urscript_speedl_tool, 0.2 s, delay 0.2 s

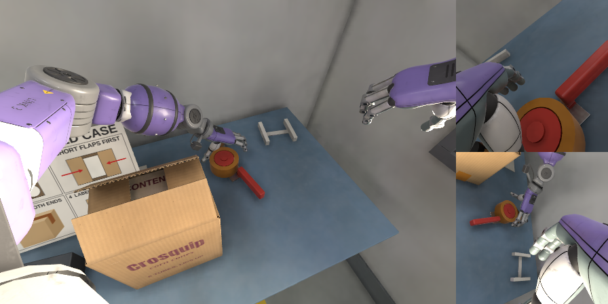R 305 259 291, 29 90 33, -90 14 42, 75, tips 15 2 124, 21 92 126, 4 92 125, -13 93 121. L -12 587 476, 0 100 -1, -94 0 -34, 96, tips 16 30 113, 21 -123 113, 4 -123 114, -12 -124 111. Base. Head 30 50. Camera 663, 0 77 64, 100 0 0

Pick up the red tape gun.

speedl(in_tool([0.000, 0.000, 0.000, 0.00, 0.00, 0.00]), a=5) # right
rq_move(57) # right
set_thumb([0.000, 0.000, 0.000]) # right
set_index([0.000, 0.000, 0.000]) # right
set_middle([0.000, 0.000, 0.000]) # right
set_ring([0.000, 0.000, 0.000]) # right
speedl(in_tool([0.001, 0.003, 0.074, 0.00, 0.00, 0.00]), a=5) # left
rq_move(0) # left
set_thumb([0.000, 0.000, 0.000]) # left
set_index([0.000, 0.000, 0.000]) # left
set_middle([0.000, 0.000, 0.000]) # left
set_ring([0.000, 0.000, 0.000]) # left
set_base([0.000, 0.000, 0.00])
set_head([0.00, 0.00])
